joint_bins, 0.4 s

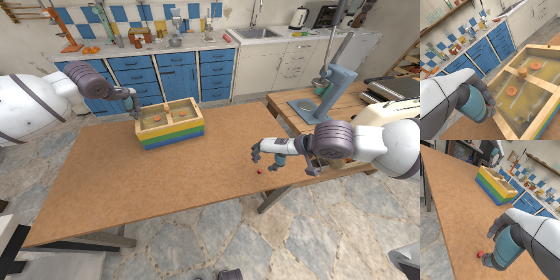R joints 94 93 -92 141 58 -39 22, 455 -298 92, 0 0 -100, 80 60 0, 42, tips 22 26 153, 30 89 154, 6 89 154. L joints 101 53 -77 104 57 -65 44, 795 220 167, 0 0 -100, -98 18 0, 2, tips 21 -45 153, 29 -63 153, 5 -73 155. Torso joints 449. Base. Head -12 50. Camera 207 -16 600, 63 -13 -77, -21 -98 0

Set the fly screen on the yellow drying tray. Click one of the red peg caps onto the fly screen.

128 128 128 128 128 128 128 90 128 128 128 128 128 128 128 128 128 127 128 128 128 127 129 128 0 128 128 128 128 128 128 128 128 128 128 128 128 128 128 128
